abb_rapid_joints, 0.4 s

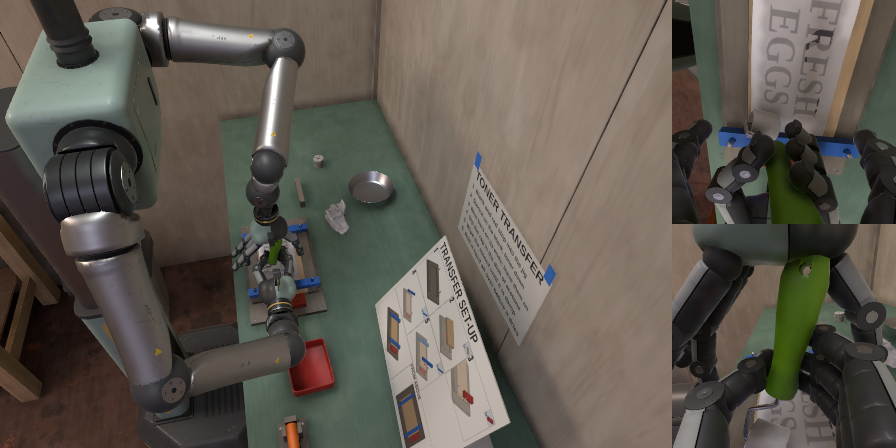R joints 0 35 -37 83 -58 42 83, 312 -32 120, 0 100 5, 100 0 -1, 6, tips 0 -13 145, 23 13 148, 0 11 147, -23 11 147. L joints 83 0 -120 109 -63 -15 19, 315 -26 108, -1 -1 -100, 100 4 -1, 120, tips 0 70 145, 23 -101 131, 0 -68 147, -23 -102 129. Torso joints 907. Base. Camera 343 -834 1108, 11 66 -74, 98 -20 -2
T_ROB_R: MoveAbsJ [0.4,35.4,-37.2,82.5,-57.7,42.3,82.8], vmax, fine, tool0;
T_ROB_R: g_MoveTo 6.4;
T_ROB_R: Set_thumb [0.0,-13.0,145.1];
T_ROB_R: Set_index [23.0,13.4,147.6];
T_ROB_R: Set_middle [0.0,11.1,146.9];
T_ROB_R: Set_ring [-23.0,10.7,146.7];
T_ROB_L: MoveAbsJ [83.3,0.2,-119.9,109.1,-62.9,-15.4,19.3], vmax, fine, tool0;
T_ROB_L: g_MoveTo 120.0;
T_ROB_L: Set_thumb [0.0,69.5,145.1];
T_ROB_L: Set_index [23.0,-100.8,130.9];
T_ROB_L: Set_middle [0.0,-68.2,146.5];
T_ROB_L: Set_ring [-23.0,-102.3,129.4];
Set_torso [907.3];
Set_base [0.0,0.0,0.0];

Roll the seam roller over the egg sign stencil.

T_ROB_R: MoveAbsJ [0.5,35.2,-37.2,82.5,-57.6,42.3,82.7], vmax, fine, tool0;
T_ROB_R: g_MoveTo 0.0;
T_ROB_R: Set_thumb [0.0,-6.9,142.1];
T_ROB_R: Set_index [23.0,5.2,144.7];
T_ROB_R: Set_middle [0.0,10.9,147.0];
T_ROB_R: Set_ring [-23.0,10.8,147.1];
T_ROB_L: MoveAbsJ [83.1,1.3,-120.4,109.9,-62.4,-16.1,18.8], vmax, fine, tool0;
T_ROB_L: g_MoveTo 119.8;
T_ROB_L: Set_thumb [0.0,69.2,145.2];
T_ROB_L: Set_index [23.0,-102.5,129.5];
T_ROB_L: Set_middle [0.0,-67.7,146.4];
T_ROB_L: Set_ring [-23.0,-102.5,129.1];
Set_base [0.1,0.1,0.0];
